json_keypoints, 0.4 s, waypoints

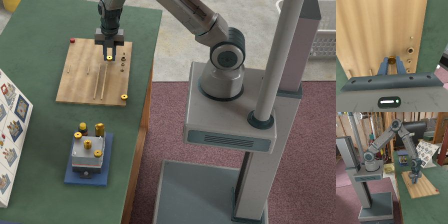R 490 -202 34, 0 0 -100, -99 -13 0, 21. Base. Camera 194 1416 1286, 2 -73 -68, -99 -10 8
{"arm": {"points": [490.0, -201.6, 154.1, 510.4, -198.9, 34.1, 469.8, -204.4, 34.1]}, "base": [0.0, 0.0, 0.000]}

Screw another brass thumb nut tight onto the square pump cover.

{"arm": {"points": [476.8, -95.9, 199.9, 484.9, -90.4, 79.9, 467.8, -101.3, 79.9]}}
